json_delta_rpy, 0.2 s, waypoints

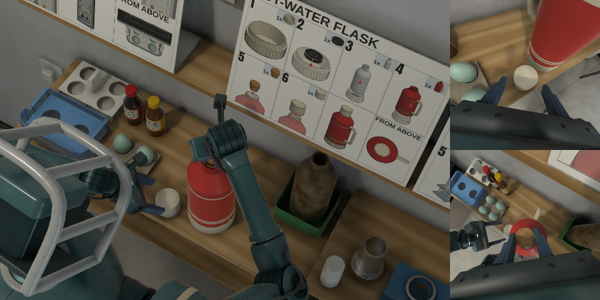R 507 -30 286, 31 31 -90, 72 -69 1, 36. L 437 88 74, 47 -40 -79, -66 -75 -1, 71. Base. Camera -223 -440 1665, 46 24 -85, 50 -87 3

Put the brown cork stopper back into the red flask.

{"right": {"position": {"x": -5.9, "y": -5.7, "z": -14.0}, "rotation": {"roll": 7.8, "pitch": -7.4, "yaw": -0.5}, "grip": 0.60}, "left": {"position": {"x": 0.0, "y": -0.3, "z": 0.1}}, "base": {"forward": 0.3, "left": -0.2, "turn_left": 0.0}}
